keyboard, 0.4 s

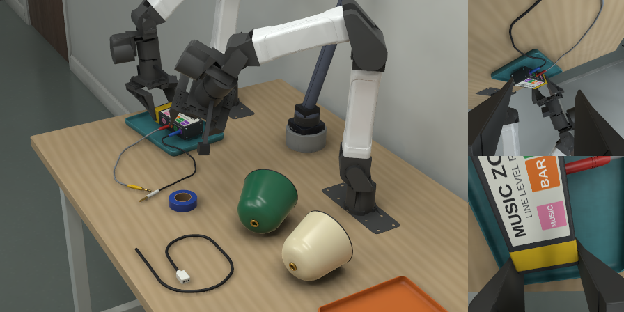R -178 899 1826, 8 100 -6, -80 2 -60, 60. L -98 784 1513, -37 71 60, -90 -43 -5, 75. Camera 926, 0 49 87, 100 0 0

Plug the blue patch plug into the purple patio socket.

R> a1 f3 z15
